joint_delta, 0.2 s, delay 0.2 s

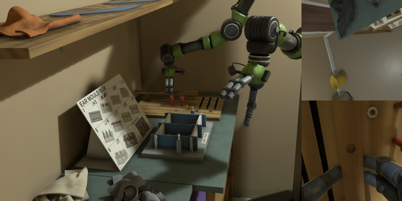R joints 28 21 56 -37 -83 -78, 486 -504 73, 3 4 -100, 55 83 5, 20, tips 0 -18 145, 12 19 146, -12 19 146. L joints 25 29 82 0 -105 0, 684 497 325, 66 30 -69, -63 -29 -72, 126, tips 0 75 145, 12 -74 147, -12 -74 147. Torso joints 809. Base. Camera 1222 1357 690, -30 -90 -31, -94 33 -5

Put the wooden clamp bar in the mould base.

R426428747504388356485t500526487i500479492m500479492 L500500499500500500500 B500500500
